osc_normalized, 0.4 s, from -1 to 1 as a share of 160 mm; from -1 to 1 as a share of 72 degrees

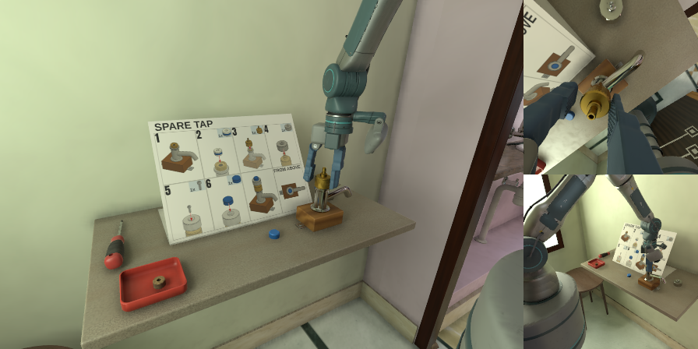R 565 -145 120, -1 1 -100, -86 -52 0, 52. Base. Camera 98 324 381, 82 -46 -36, -48 -88 2

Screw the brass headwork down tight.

[0.008, -0.002, 0.001, 0.000, -0.005, 0.073, 0.70, 0.000, 0.000, 0.000]
